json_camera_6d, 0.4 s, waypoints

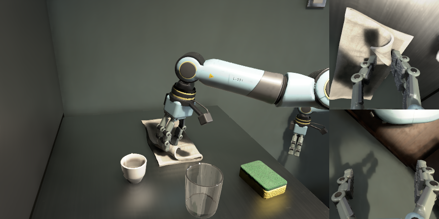R 638 194 1227, -2 91 40, -53 34 -78, 104. L 12 97 718, -23 88 41, -77 9 -63, 30. Camera 1322, 2 -91 -40
{"right": {"position": [0.638, 0.194, 1.227], "rotation": [0.848, 0.226, -0.479, -0.529, 0.336, -0.779], "gripper": 0.104}, "left": {"position": [0.012, 0.097, 0.718], "rotation": [0.594, 0.461, -0.659, -0.771, 0.095, -0.629], "gripper": 0.030}}

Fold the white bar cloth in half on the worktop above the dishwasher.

{"right": {"position": [0.638, 0.194, 1.227], "rotation": [0.848, 0.226, -0.479, -0.529, 0.336, -0.779], "gripper": 0.104}, "left": {"position": [0.006, 0.098, 0.712], "rotation": [0.593, 0.465, -0.658, -0.770, 0.087, -0.632], "gripper": 0.033}}
